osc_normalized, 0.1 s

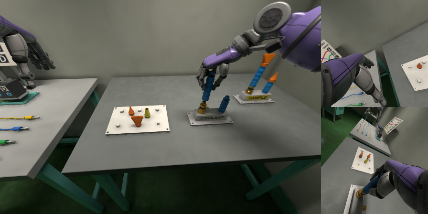R 514 -315 171, 1 0 -100, 57 82 0, 17, tips 15 30 124, 25 63 126, 6 62 125, -10 43 56. L 577 184 262, 0 0 -100, -100 0 0, 96, tips 15 12 123, 21 -106 124, 4 -106 125, -13 -107 122. Camera 195 -26 397, 73 -23 -64, -30 -95 0

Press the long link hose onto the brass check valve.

[0.000, 0.000, 0.000, 0.000, 0.000, 0.000, 0.95, 0.000, 0.000, 0.000, 0.000, 0.000, 0.000, 0.000, 0.000, 0.000, 0.000, 0.000, 0.000, 0.000, 0.000, 0.000, 0.000, 0.000, 0.000, -1.00, 0.000, 0.000, 0.000, 0.000, 0.000, 0.000, 0.000, 0.000, 0.000, 0.000, 0.000, 0.000]
